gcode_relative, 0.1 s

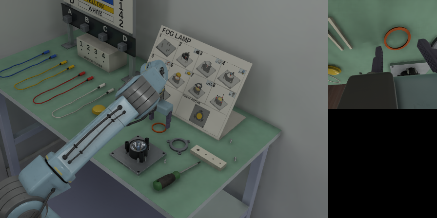R 685 120 835, 0 -1 -100, 6 -100 1, 66. Base. Camera -241 -696 1807, 62 51 -60, 66 -75 5

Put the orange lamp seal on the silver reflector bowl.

G91 G1 X-0.3 Y-0.8 Z-5.8
